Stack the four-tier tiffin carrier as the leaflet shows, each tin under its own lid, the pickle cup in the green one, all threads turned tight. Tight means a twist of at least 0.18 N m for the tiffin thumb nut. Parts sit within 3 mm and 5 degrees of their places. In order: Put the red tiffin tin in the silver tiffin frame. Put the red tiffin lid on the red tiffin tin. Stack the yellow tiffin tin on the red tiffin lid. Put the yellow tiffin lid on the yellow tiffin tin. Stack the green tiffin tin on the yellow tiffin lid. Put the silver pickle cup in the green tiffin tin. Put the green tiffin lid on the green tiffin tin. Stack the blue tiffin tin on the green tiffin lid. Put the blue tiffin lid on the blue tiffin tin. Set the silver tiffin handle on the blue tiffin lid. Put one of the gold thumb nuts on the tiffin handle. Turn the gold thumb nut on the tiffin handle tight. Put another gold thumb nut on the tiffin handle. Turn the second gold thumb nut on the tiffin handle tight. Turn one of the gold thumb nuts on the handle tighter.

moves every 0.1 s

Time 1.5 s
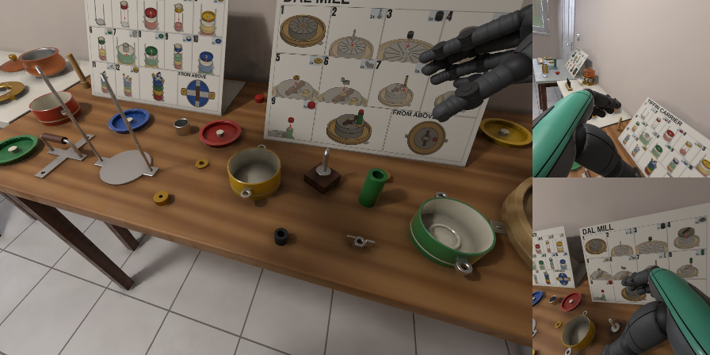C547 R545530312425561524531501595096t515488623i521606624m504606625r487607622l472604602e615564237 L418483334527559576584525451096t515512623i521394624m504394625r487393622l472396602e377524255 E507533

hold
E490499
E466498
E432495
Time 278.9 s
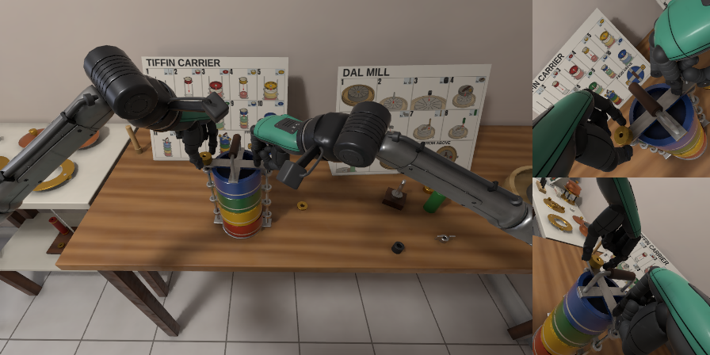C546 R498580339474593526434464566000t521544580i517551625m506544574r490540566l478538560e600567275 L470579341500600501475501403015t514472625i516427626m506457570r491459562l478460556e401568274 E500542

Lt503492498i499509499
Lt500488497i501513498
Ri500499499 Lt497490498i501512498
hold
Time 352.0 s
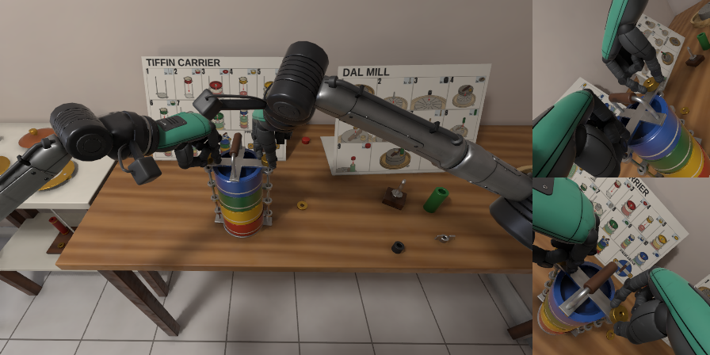C546 R501578340500600500481500598005t507532625i524561625m507544570r490541562l478541556e583556292 L475580341525593526434536434000t521456580i517449625m507457575r490460566l478461559e390572257 E500542

Rt510508497i493495498
Rt510508497i494494497
Rt508509497i496493498
hold
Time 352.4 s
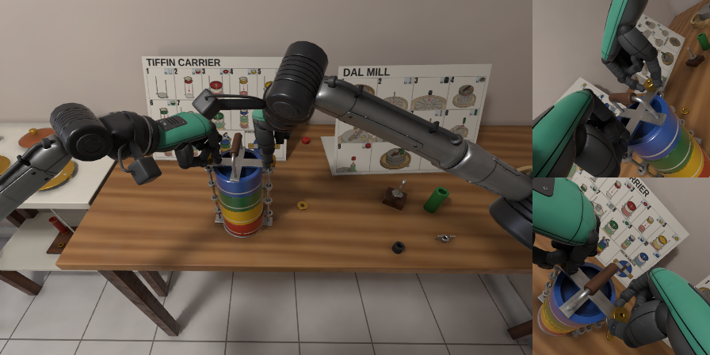C546 R500578340500600500481500598007t516532624i517565625m507544570r490541562l478541556e583556292 L475580341525593526434536434000t521456580i517449625m507457575r490460566l478461559e391572257 E500542

Rt501496500i498503500
Rt499492500i498505500
Rt498493500
Rt492496500i505502500
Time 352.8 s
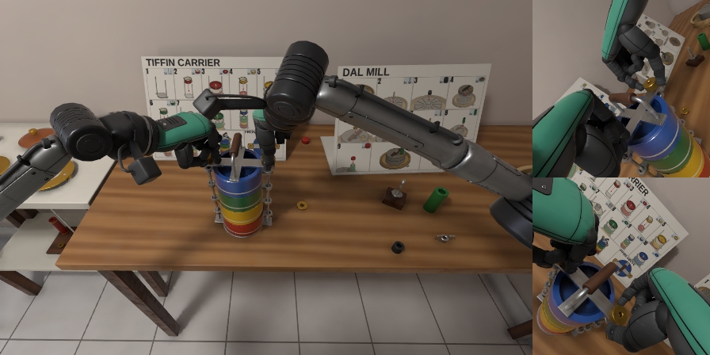C546 R501578340500600500481500598016t516525624i515570626m507544570r490541562l478541556e583555292 L475580341525593526434536434000t521456580i517449625m507457575r490460566l478461559e390572257 E500542

Rt486502500i512498500
Rt484506500i515494499
Rt489508500i511492499
Rt497509500i503492499
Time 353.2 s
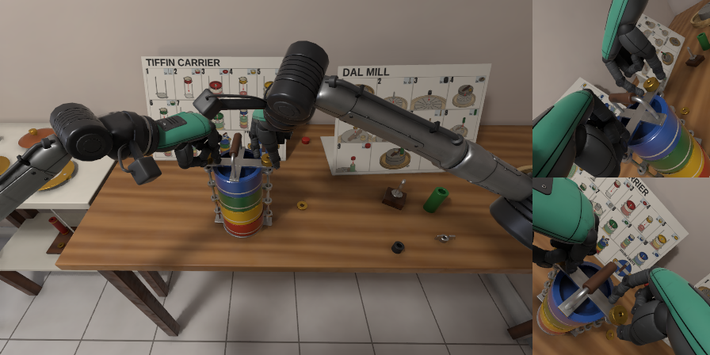C546 R501578340500600500481500598007t499531625i531563625m507544570r490541562l478541556e583555292 L475580341525593526434536434000t521456580i517449625m507457575r490460566l478461559e390572257 E500542

Rt505510500i497491499
Rt508511499i494490498
Rt509507500i496494499
Ri497496499
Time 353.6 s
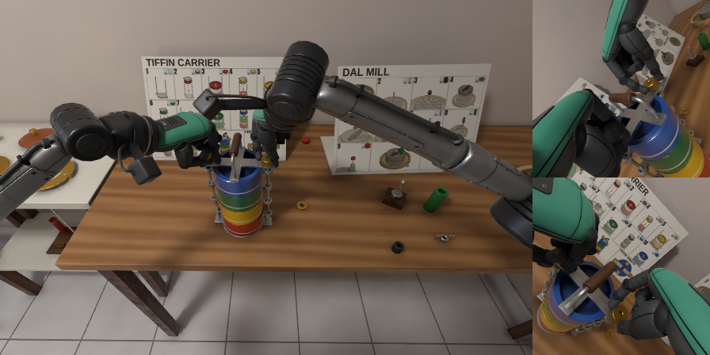C546 R501578340500600500481500598001t501535625i528557625m507544570r490541562l478541556e583555292 L474580341525593526434536434000t521456580i517449625m507457575r490460566l478461559e390572257 E500542

Rt509506499i496497498
Rt510506498i495497498
Rt511506498i494497498
R500501502t511507498i493495498 Li500498500
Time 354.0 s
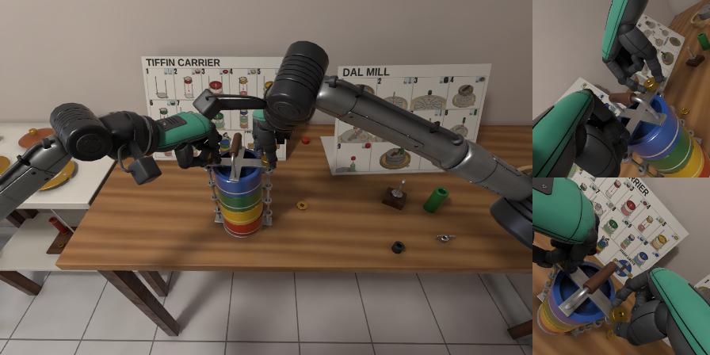C546 R501578340500600500481500598006t507531625i523562625m507544570r490541562l478541556e583555292 L475580341525593526434536434000t521456580i517449625m507457575r490460566l478461559e390572257 E500542

Rt511508498i494494498
Rt510509497i495493498
hold
Rt503498500i498501500
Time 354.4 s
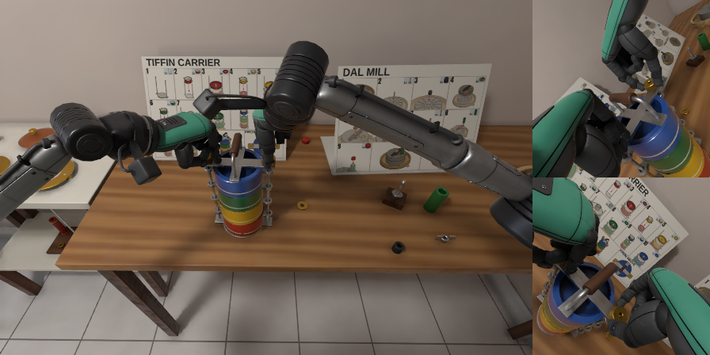C546 R501578340500600500481500598008t516531625i516565626m507544570r490541562l478541556e583555292 L475580341525593526434536434000t521456580i517449625m507457575r490460566l478461559e390572257 E500542

Rt501495500i499504500 L500511501
Rt500494500i499505500
Rt496496500i503503500 Li499497500
Rt489500500i509500500
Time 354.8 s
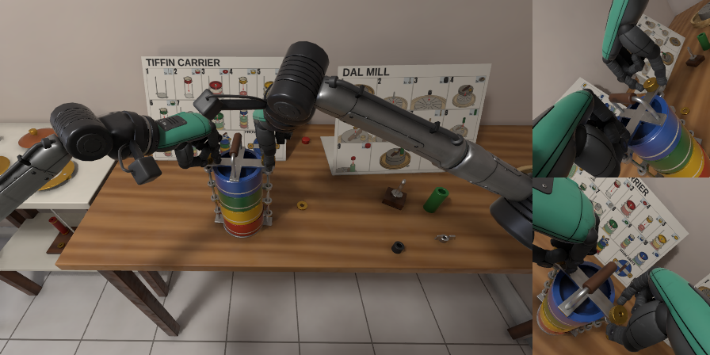C546 R501578340500600500481500598017t514525625i517570626m507544570r490541562l478541556e583556292 L475580341525593526434536434000t521456580i517449625m507457575r490460566l478461559e390572257 E500542

Rt484505500i514495500
Rt485508500i513493500
Rt493508499i506492499
Rt502509499i499491498
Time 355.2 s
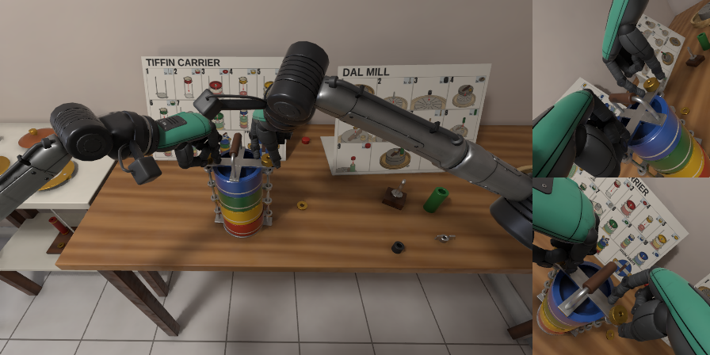C546 R501578340500600500481500598004t498533624i531562625m507544570r490541562l478541556e583556292 L475580341525593526434536434000t521456580i517449625m507457575r490460566l478461559e390572257 E500542

Rt508510500i495490498
Rt510507500i495493498
Ri496495499
Rt509506499i496496498
